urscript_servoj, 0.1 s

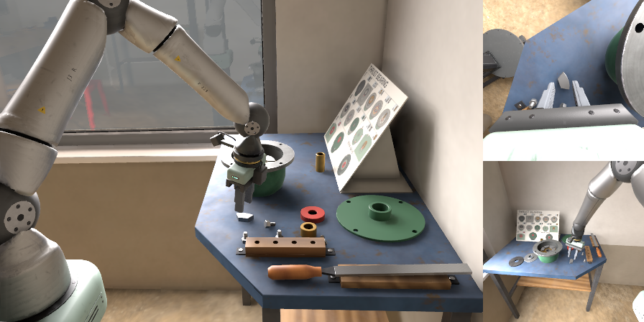R joints 22 40 -34 108 45 48 30, 399 -339 52, 13 13 -98, 91 -41 7, 34. Torso joints 520. Camera -461 -428 553, 91 9 -41, 8 -100 -5
servoj([0.3893, 0.7010, -0.5856, 1.8911, 0.7927, 0.8310, 0.5196])
rq_move(175)
set_torso([0.520])

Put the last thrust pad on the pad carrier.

servoj([0.4082, 0.7233, -0.5548, 1.8746, 0.7732, 0.8212, 0.4281])
